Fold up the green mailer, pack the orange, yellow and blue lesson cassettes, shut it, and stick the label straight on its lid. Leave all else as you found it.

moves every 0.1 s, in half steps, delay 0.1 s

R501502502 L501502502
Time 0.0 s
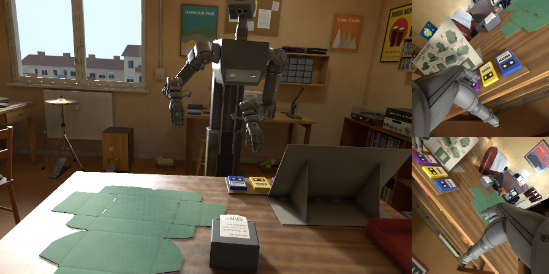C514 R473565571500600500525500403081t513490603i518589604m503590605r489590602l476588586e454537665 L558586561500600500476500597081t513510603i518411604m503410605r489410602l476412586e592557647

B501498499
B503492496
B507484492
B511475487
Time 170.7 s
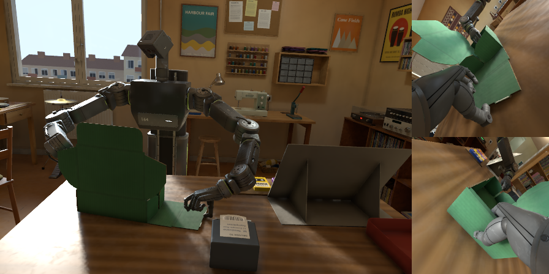C514 R405612480507600494599493491003t512533603i514549604m503548604r489547602l476547592e348565549 L498617459465593486593536504032t512492591i513431591m505463563r492466556l483467550e547563534

L501486502507500534500
L500486503506500530500t501496499
L498484504505500524500
L495484503503500518500
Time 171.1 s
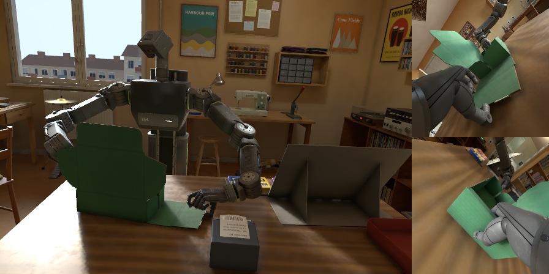C514 R405612480507600494599493491003t512532603i514548604m503548604r489547602l475546592e348565549 L499614459446584490584555506031t512491591i513431591m505463563r492466556l483467550e542567532

L492482503503500510500
L491480504t502497499
L491474504
L491470504t502497499
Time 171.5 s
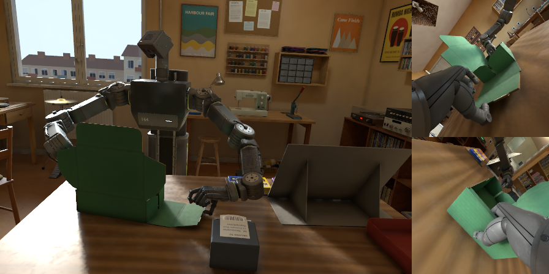C514 R405612480507600494599493491003t512532603i514548604m503547604r489547602l475546592e348565549 L498611459442581491581559506030t512490591i513431591m505463563r492466556l483467550e542567532

L489466505t503498499
L486464505
L482456506
L474446509t502501500
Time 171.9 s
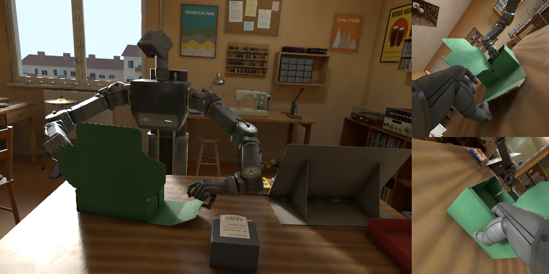C514 R405612480507600494599493491003t512532603i514548604m503548604r489547602l475546592e348565549 L497605459442581491581559507028t513488590i513431591m505463563r492466556l483467550e545565534

L467438509
Rt500527486m501491497r500499500l501499500 L461436511t501502500
L455438513t499502500
L446442514499500498500
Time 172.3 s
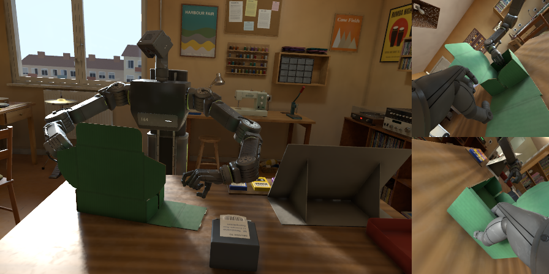C514 R405612480507600494599493491003t512532603i514548604m503548604r489547602l475546592e348565549 L492596460442581491581559507028t515488590i513431591m505463563r492466556l483467550e549562535

L437454515499500491500
L431468517497500482500t499501500
L427480518495500476500
L427488518494500475500
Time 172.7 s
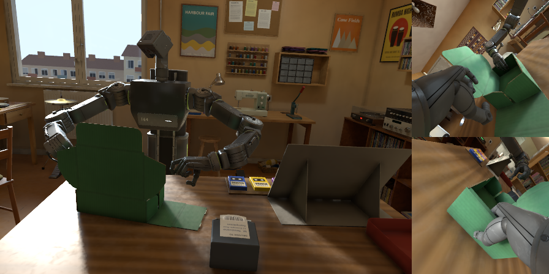C514 R405612480507600494599493491003t511532603i514548604m503548605r489547602l476546592e348565549 L480587463447584490584553506030t513490591i513431591m505463563r492466556l483467550e551557535

L425494519493500473500
L422502519493500473500
L421510520492500471500
L421518520492500469500
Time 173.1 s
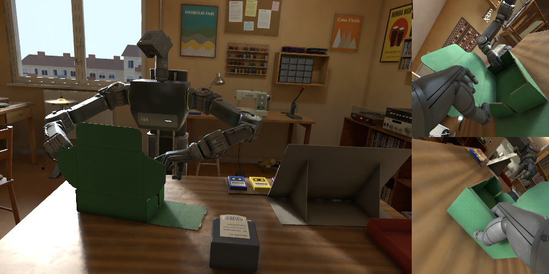C514 R405612480507600494599493491003t511532603i514548604m503548605r489547602l476546592e348565549 L467587466461591487592539504030t513490591i513431591m505463563r492466556l483467550e548553531

L425526519492500469500e450468457
L437528515494500470500
L471506508
L507476500497500490500
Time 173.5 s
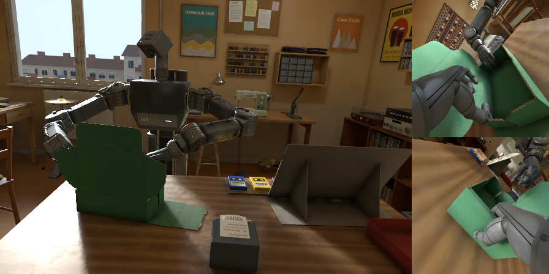C514 R405612480507600494599493491003t511532603i514548604m503548605r489547602l476546592e348565549 L456590468478596483597523503030t513490591i513431591m505463563r492466556l483467550e542548526

L544448493
L565436488
L577434484
L579440483
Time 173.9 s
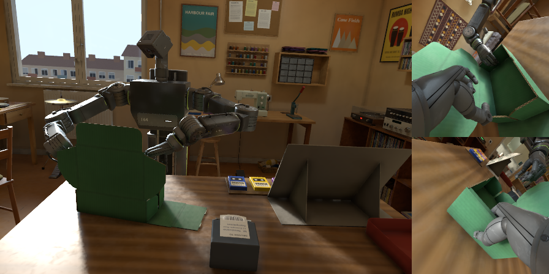C514 R405612480507600494599493491003t511532603i514548604m503547605r489547602l476546592e348565549 L461584467481596482598520503030t513490591i513431591m505463563r492466556l483467550e545545527

L558460488
L533480494
hold
hold
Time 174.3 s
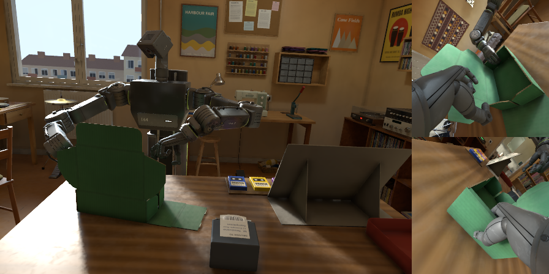C514 R405612480507600494599493491003t511532603i514548604m503547605r489547602l476546592e348565549 L471576465480596482598520503030t513490591i513431591m505463563r492466556l483467550e549543530

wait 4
L503504500
hold
hold
hold
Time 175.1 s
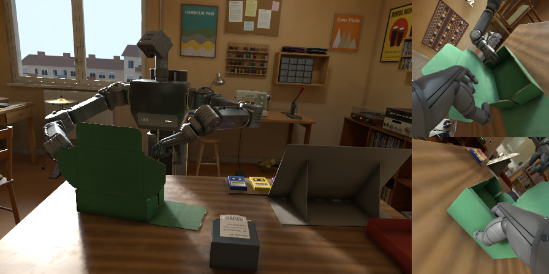C514 R405612480507600494599493491003t511532603i514548604m503547605r489547602l476546592e348565549 L471576465481597482598520503030t513490591i513431591m505463563r492466556l483467550e549543530

L525516494
L552532487e502510503
L580550482e507516507
L595558479
L603564478
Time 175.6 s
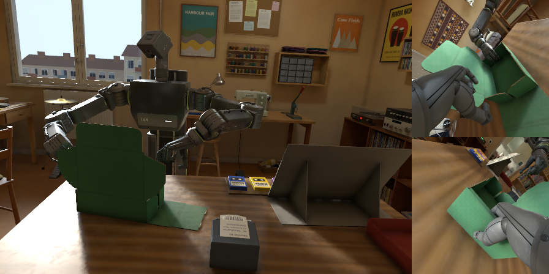C514 R405612480507600494599493491003t511532603i514548604m503547605r489547602l476546592e348565549 L477580463481596482598520503030t513490591i513431591m505463563r492466556l483467550e551544532

L603568478
L592582481
L576594485
L550604491
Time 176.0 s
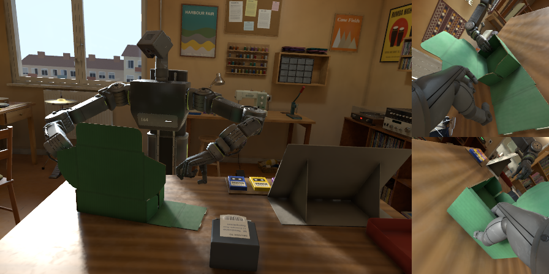C514 R405612480507600494599493491003t511532603i514548604m503547605r489547602l476546592e348565549 L495593459480596482598521503030t513490591i513431591m505463563r492466556l483467550e553551535

Rt499527486r499500500 L528606495499500498500e472542488
L513598498e470536485
L504582499
L503552500
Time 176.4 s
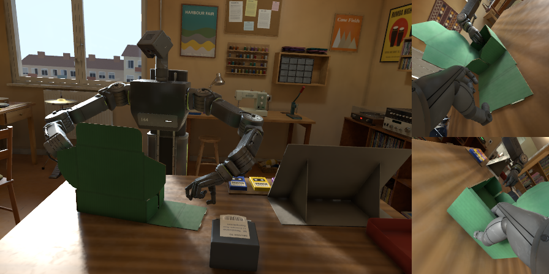C514 R405612480507600494599493491003t511532603i514548604m503548605r488548602l476546592e348565549 L500610458480596482598520503030t513490591i513431591m505463563r492466556l483467550e550557534

L501528502
hold
hold
hold
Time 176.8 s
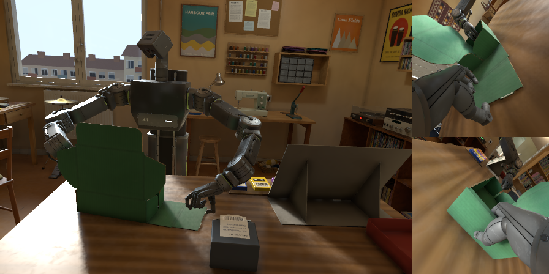C514 R405612480507600494599493490003t511532603i514548604m503548605r488548602l476546592e348565549 L500614458481597482598520503030t513490591i513431591m505463563r492466556l483467550e550559534

Rt499521490i502486494m501493497
Rt499507497i501496498m500498499
Rt500499500i500501500m500501500r500501500l500501500
Rt500499500m500501500r500502500l500502500
Rt500499500i499502500m500502500r500503500
Rt500499500l500503500
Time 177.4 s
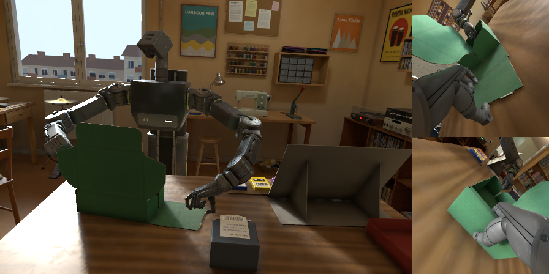C514 R405614480506600494599493491007t511530603i514550604m503549605r488549602l476547592e348566549 L500615458481597482598520503030t513490591i513431591m505463563r492466556l483467550e550559534

Rl500502500
Ri500501500
Ri500499500
Ri500498500
Ri500497500
Ri501497500
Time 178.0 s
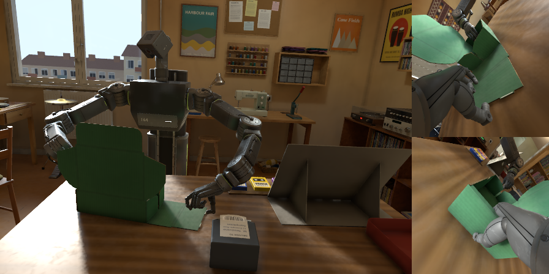C514 R405614480506600494599493491009t511529603i514550604m503550605r488551602l476550592e348566549 L500614458481597482598520503030t513490591i513431591m505463563r492466556l483467550e550559534

Ri501497500
R502502503i501496500 L500508503
R504508502i500496499 L496520501
R504512502 L494526499
R504516502t500501499
R504514502 L496510501
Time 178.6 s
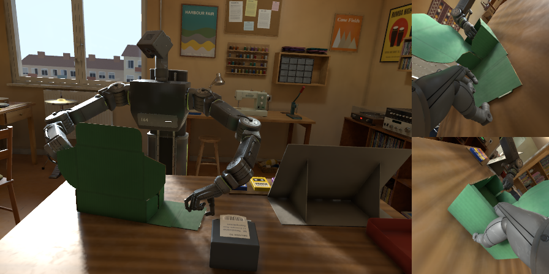C514 R405614480507600494599493490009t511528603i514548604m503550605r488551602l476550592e349566549 L500617458481597482598520503030t513490591i513431591m505463563r492466556l483467550e549560534

Rt500502499 L494508502
L489508505
Rt500503499 L486506505
L487502507
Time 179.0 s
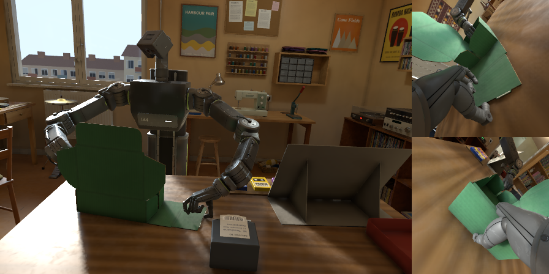C514 R405615480506600494599493490009t511527603i514547604m503550605r488551602l476550592e349566549 L498618458481597482598520503030t513490591i513431591m505463563r492466556l483467550e548561533

Rt500504499
Ri500499499 L495498503503500508500
Rt500505499 L497494502505500521500t501498500
Rt500506499 L500492503507500534500
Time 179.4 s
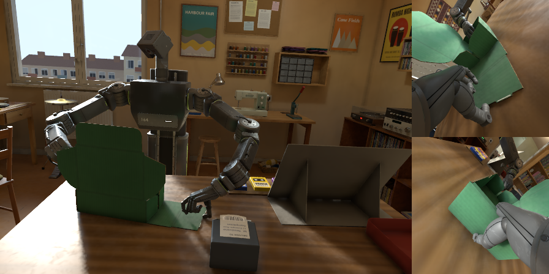C514 R405616480506600495599493490009t511527603i514547603m503550605r488551602l476550592e349566549 L497619458481596482598520503032t512491591i513431591m505463563r492466556l483467550e548561534

Ri501500500 L502490503509500540500
Rt501507498 L502490503509500540500t501497499
Rt501508498 L502488503508500539500
Rt501509497i500501500 L501488504508500536500t501496498
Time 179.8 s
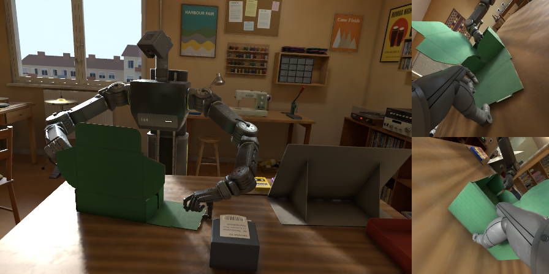C514 R405616480506600495599493490009t511527603i515547603m503550605r488551602l476550592e349566549 L497617458462592487592539504032t512492592i513431591m505463563r492466556l483467550e545565533

L501486504506500533500t502496498
Rt501510497 L498484504504500527500
L495484503504500519500
Rt501511497 L493482505503500515500
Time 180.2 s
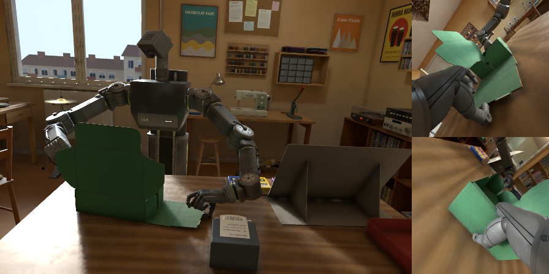C514 R405616480506600495599493490009t511527603i515548603m503550605r488551602l476550592e349566549 L498614458445583490583556506030t512490591i513431591m505463563r492466556l483467550e541568532

Rt501512496 L491480504t502498499
L489476505
Rt501513496 L489472505t503498499
Rt501513495 L487466507e507484495
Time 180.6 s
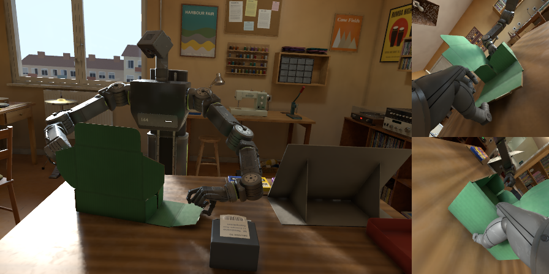C514 R405616480506600495599493490009t511528603i515548603m503550605r488551602l476550592e349566549 L497611458442581491580559507029t512489590i513431591m505463563r492466556l483467550e541568532

Rt501514495 L486462505
L483458507
L477454509t501500500
Rt501514495i499499501 L477460509t501501500
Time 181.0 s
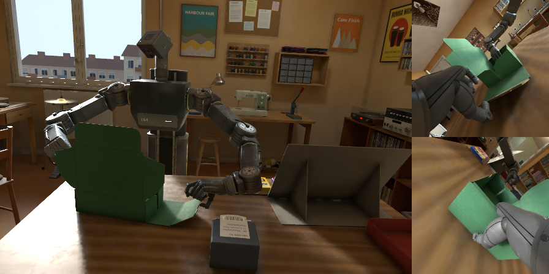C514 R405616480506600495599494490009t511528603i515549603m503550605r488551602l476550592e349566549 L495603458441581491580559507028t514488590i513431591m505463563r492466556l483467550e546564534

L485474506
Lt500502500
Lt499502500
Rt502511496 Lt498501500
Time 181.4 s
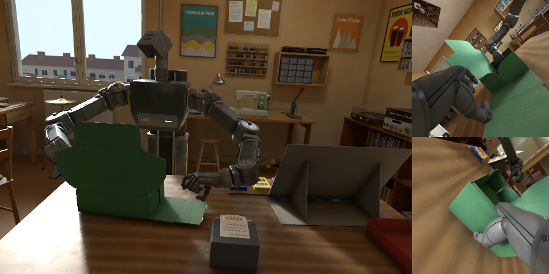C514 R405616480506600495599493490006t511531602i514550605m503550605r488551602l476550592e349566549 L492599459441580491580559507029t515489590i513431591m505463563r492466556l483467550e547563534

Ri501497499
hold
Ri501497498
L501500504
Rt502511496i500497498
Rt502510496
Ri500496499
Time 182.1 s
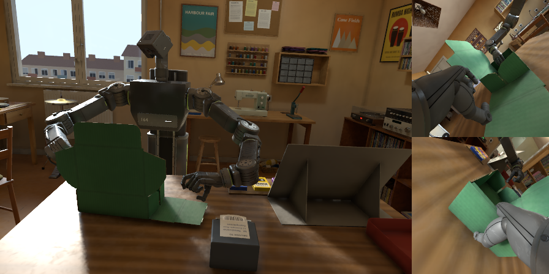C514 R405616480506600495599493490006t511531602i514549604m503550605r488551602l476550592e349566549 L492599459441580491580560507030t513490591i513431591m505463563r492466556l483467550e547563534

L502500503
hold
Ri501496499
Ri501495499 L505502504500500497500
Rt502509497 L526514509498498487500
L546526516495494472500
Ri500495498 L550544516492494461500
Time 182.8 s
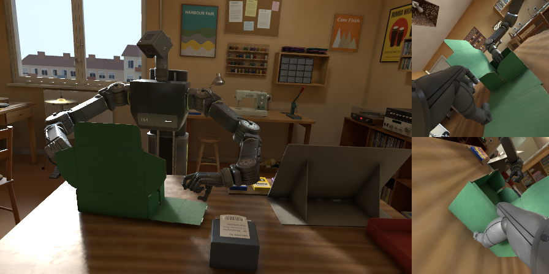C514 R405616480506600494599493490006t512531602i515549604m503550605r488551602l476550592e349566549 L495601460446584490584554507030t513490591i513431591m505463563r492466556l483467550e550562536

L539556514490494455500
L520566508490498455500
L508570504490500455500e492490489
L498564504493500463500
